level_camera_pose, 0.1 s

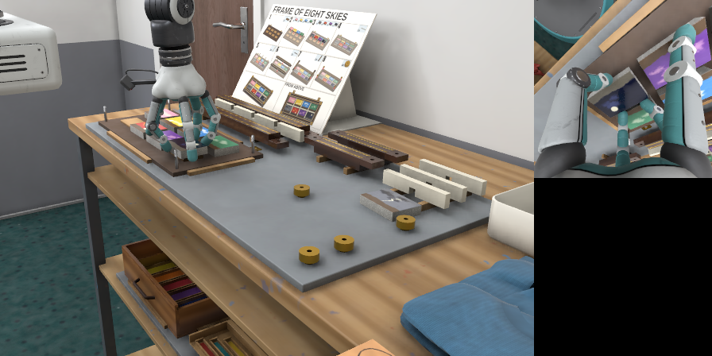R -160 318 1045, 5 100 3, 83 -6 55, 59, tips 0 -38 147, 99 -32 141, 22 30 147, -22 30 147, -90 -29 144. Base. Camera 369, 0 36 93, 100 0 0
R460579511505600503583494555059t500500500i500500500m500500500r500500500l500500500 B500500500

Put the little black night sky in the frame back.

R460581511505600503583494555044t500507498i505499496m500495499r499496499l494498497
